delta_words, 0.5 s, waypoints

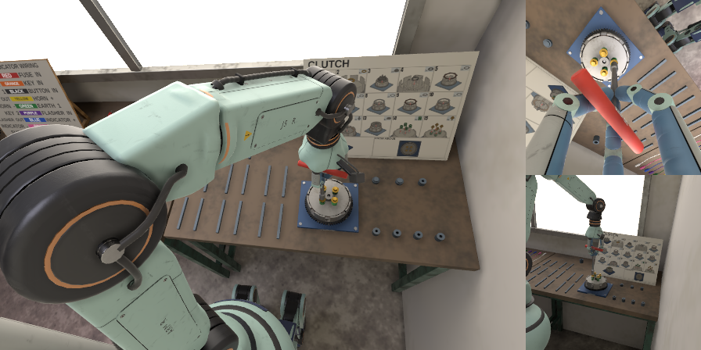R 33 586 307, 0 100 0, -99 0 -11, 4, tips 0 -9 146, 10 6 146, -9 5 146. Base. Camera 810, -16 87 47, 98 18 0

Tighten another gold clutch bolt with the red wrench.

R down 10 cw 6 close 4t500509496i487494492m515492490 B500500500
